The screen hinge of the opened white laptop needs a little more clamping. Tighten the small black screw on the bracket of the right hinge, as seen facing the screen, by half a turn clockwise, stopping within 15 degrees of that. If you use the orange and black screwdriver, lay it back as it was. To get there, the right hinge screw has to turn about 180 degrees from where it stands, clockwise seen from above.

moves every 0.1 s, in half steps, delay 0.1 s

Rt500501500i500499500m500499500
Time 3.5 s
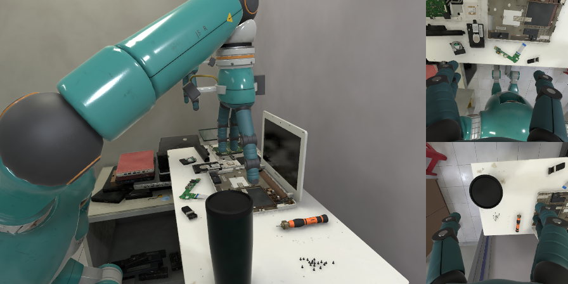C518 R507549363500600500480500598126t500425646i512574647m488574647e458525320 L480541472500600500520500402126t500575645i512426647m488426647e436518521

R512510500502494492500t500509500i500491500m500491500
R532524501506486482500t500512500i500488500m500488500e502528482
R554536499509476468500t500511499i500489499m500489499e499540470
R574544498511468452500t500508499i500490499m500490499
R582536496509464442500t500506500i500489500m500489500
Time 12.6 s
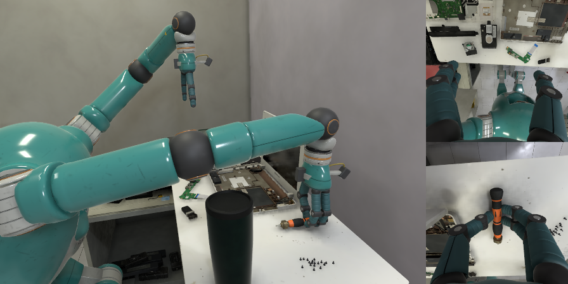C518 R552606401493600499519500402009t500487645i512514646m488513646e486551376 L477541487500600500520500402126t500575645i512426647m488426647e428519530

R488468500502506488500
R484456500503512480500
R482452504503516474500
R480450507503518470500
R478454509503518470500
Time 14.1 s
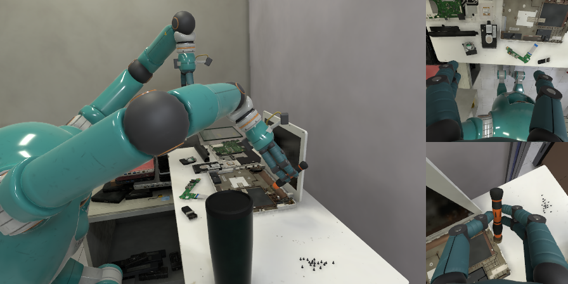C518 R541578413563576482474499403009t500487645i512514646m488513646e478529356 L477541487500600500520500402126t500575645i512426647m488426647e428518530

R493492530489518470500
R493496530487518470500
R495500530487518470500
R497502528487520470500
R499504528487520472500e496508580
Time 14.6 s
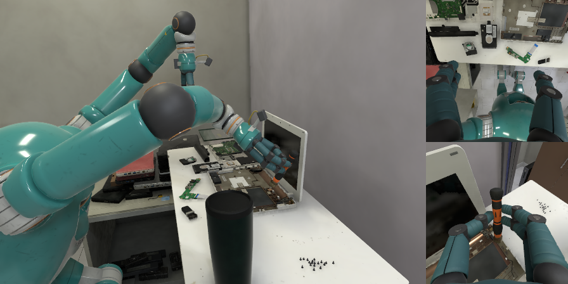C518 R540576421576553463457498410009t500487645i512514646m488513646e479529374 L477541487500600500520500402126t500575645i512426647m488426647e428518530

R501508528485518474500t500524487i500481491e492510584
R503510526483518474500
R505514524483518474500
R509518520481518473500
R510520518481518475500
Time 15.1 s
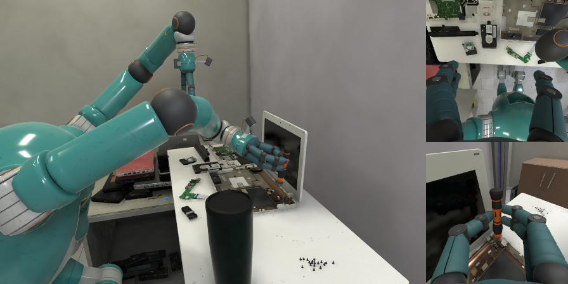C518 R541578427578525443441498419009t500487645i512514646m488513646e477537396 L477541487500600500520500402126t500575645i512426647m488426647e428519530

R508516516485514480500
R506512510488510486500
R504508504492506492500
hold
hold
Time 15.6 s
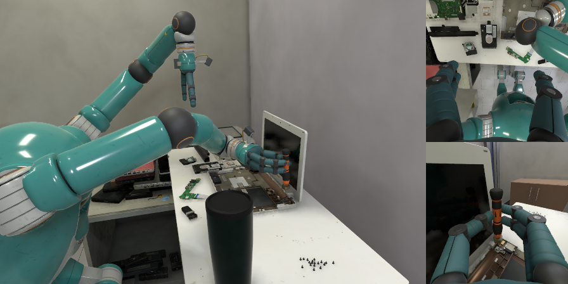C518 R543581430574507433433498426009t500487645i512514646m488513646e476546406 L477541487500600500520500402126t500575645i512426647m488426647e428519530

hold
R500500498500490500500
R498500496502478500500
R496498494502466500500
R496498494500458500500
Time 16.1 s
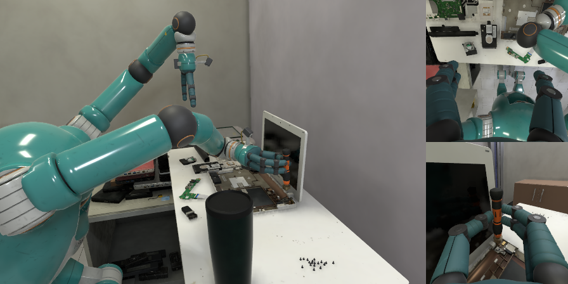C518 R542582430581507442442498419009t500487645i512514646m488513646e477540399 L477541487500600500520500402126t500575645i512426647m488426647e428519530

R496502494500454500500
R496502492500454500500
R496500492500454500500
R496500492500452500500
R498502492500452500500e506486410
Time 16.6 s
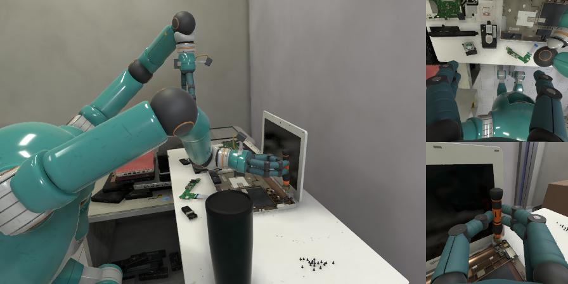C518 R542581429598507482482499402009t500487645i512514646m488513646e478530380 L477541487500600500520500402126t500575645i512426647m488426647e428519530

R498502492500456502500e511506400
R498502494500464500500e502500424
R500500496500472498500e483468474
hold
R500496500500496500500e490480506
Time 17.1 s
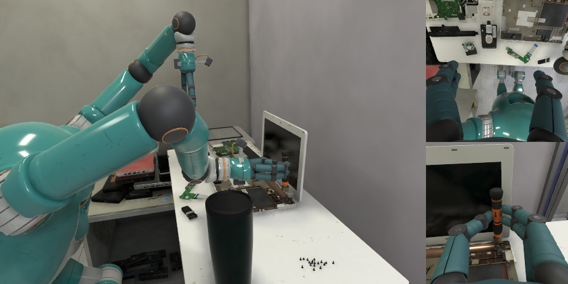C518 R541582428599507515516498401009t500487645i512514646m488513646e477526365 L477541487500600500520500402126t500575645i512426647m488426647e428519530

Re496492504
R500500500
hold
hold
R498502498
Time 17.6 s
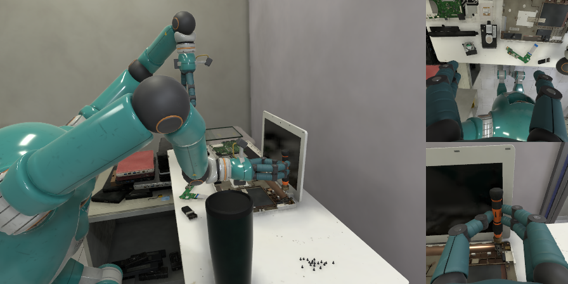C518 R541582428598507516516499401009t500487645i512514646m488513646e477525366 L477541487500600500520500402126t500575645i512426647m488426647e428519530

R496504498i500480490m500480491
R494508498e498494508
R492508498
R494506500
R500506498
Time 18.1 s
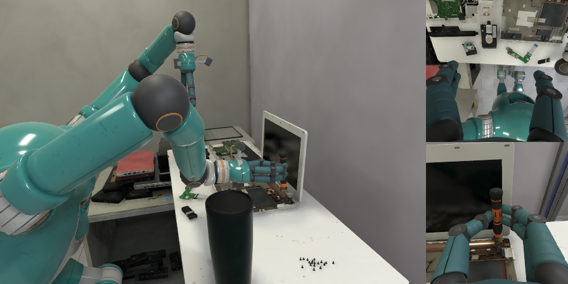C518 R540584428598507516516498401009t500487645i512513646m488513646e477525367 L477541487500600500520500402126t500575645i512426647m488426647e428519530

R504506500e498496512
R504506500
R504504502
R504506500
R504506500e498496510
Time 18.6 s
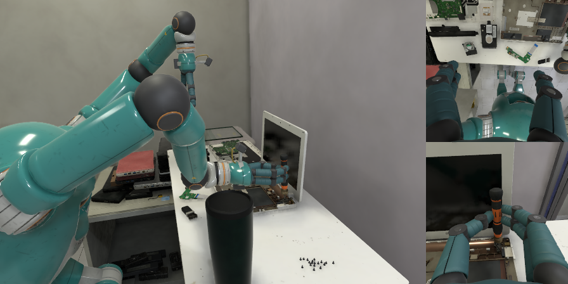C518 R541585428598507516516499401009t500487645i512513646m488513646e477525369 L477541487500600500520500402126t500575645i512426647m488426647e428519530

R502504500
R502504502
R504506500
R500500500
hold
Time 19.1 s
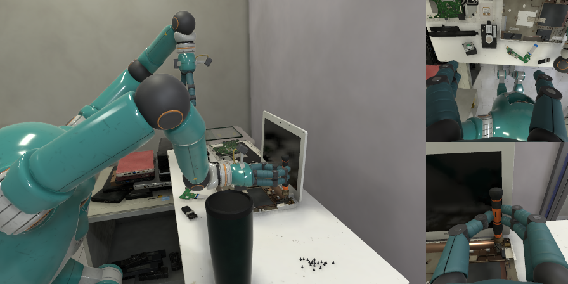C518 R541586428599507516516499401009t500487645i512513646m488513646e477525370 L477541487500600500520500402126t500575645i512426647m488426647e428519530

hold
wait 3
R498496500
R498492500e500500490
R498492500e502504486
R498496500e504508490
